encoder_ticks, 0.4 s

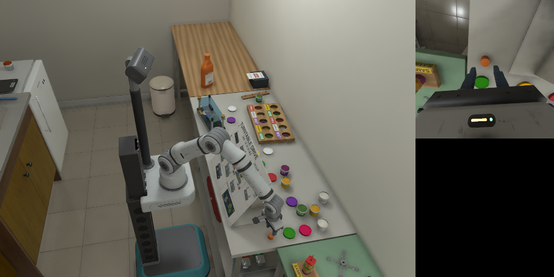R joints 47 38 91 8 47 -67, 487 -423 82, 12 3 -99, -25 97 0, 40. Torso joints 606. Base. Camera -8 -1206 1462, 16 72 -67, 98 -20 1
2583,2484,3087,2143,2586,1287,40,606,0,0,2048

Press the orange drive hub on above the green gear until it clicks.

2573,2497,3081,2138,2575,1300,40,606,0,0,2048
